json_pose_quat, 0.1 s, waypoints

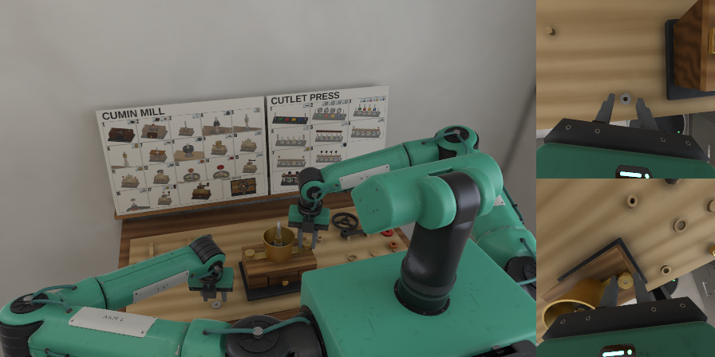R 542 -14 119, 0 0 -100, -41 -91 0, 27. L 479 272 50, 24 -8 -97, -30 -95 0, 40. Camera -290 343 932, 80 -23 -55, -27 -96 0
{"right": {"position": [0.542, -0.014, 0.119], "rotation": [0.001, -0.978, 0.210, -0.001], "gripper": 0.027}, "left": {"position": [0.479, 0.272, 0.050], "rotation": [0.020, 0.980, -0.152, 0.123], "gripper": 0.040}}

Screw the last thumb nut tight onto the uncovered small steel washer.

{"right": {"position": [0.541, -0.015, 0.120], "rotation": [0.000, -0.936, 0.353, -0.001], "gripper": 0.016}, "left": {"position": [0.480, 0.272, 0.050], "rotation": [0.018, 0.980, -0.155, 0.123]}}
